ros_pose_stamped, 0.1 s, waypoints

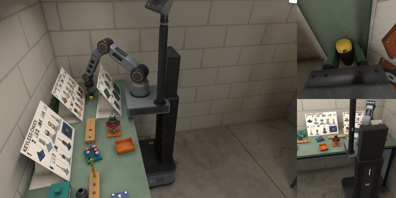R 460 -209 15, 0 0 -100, 100 2 0, 42. Base. Camera 253 1312 915, -16 -83 -54, -98 19 1
pose: {position: {x: 0.4599, y: -0.2094, z: 0.0145}, orientation: {x: -0.701, y: -0.713, z: 0.000, w: 0.002}}
gripper: {position: 0.0422}
base: {forward: 0.0000, left: 0.0000, turn_left: 0.000}

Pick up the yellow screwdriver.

pose: {position: {x: 0.4601, y: -0.2095, z: 0.0154}, orientation: {x: -0.696, y: -0.718, z: -0.001, w: 0.001}}
gripper: {position: 0.0352}
